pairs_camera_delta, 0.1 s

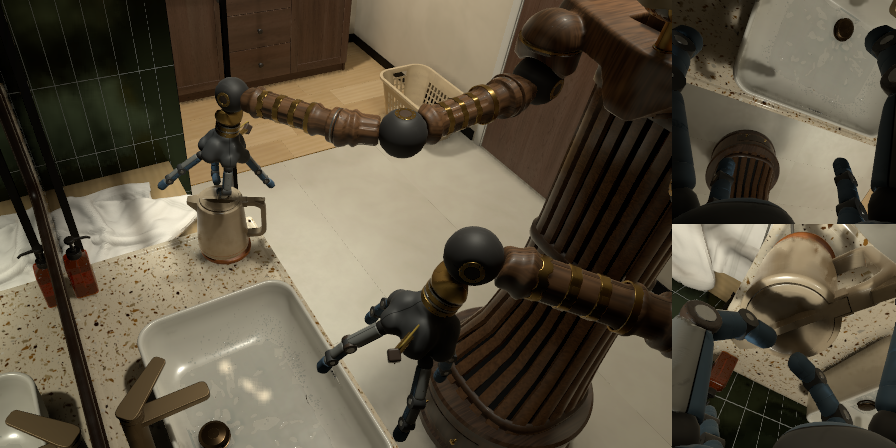R -314 -92 1490, -25 75 61, 35 65 -67, 24, tips 0 -24 162, 144 0 159, 0 20 161, -145 0 158. L 83 245 937, -38 71 59, -91 -17 -37, 195, tips 0 110 179, 110 0 179, 0 -110 179, -110 0 179. Camera 1188, 7 -73 -68

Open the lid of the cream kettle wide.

R: position x=+0 y=+2 z=+2 grip=+1 thumb thumb_x=+0 thumb_y=+1 thumb_z=+1 index index_x=+2 index_y=+0 index_z=-2 middle middle_x=+0 middle_y=+3 middle_z=+1 ring ring_x=-1 ring_y=+0 ring_z=-1 | L: position x=+0 y=+0 z=+0 thumb thumb_x=+0 thumb_y=+0 thumb_z=+0 middle middle_x=+0 middle_y=+0 middle_z=+0
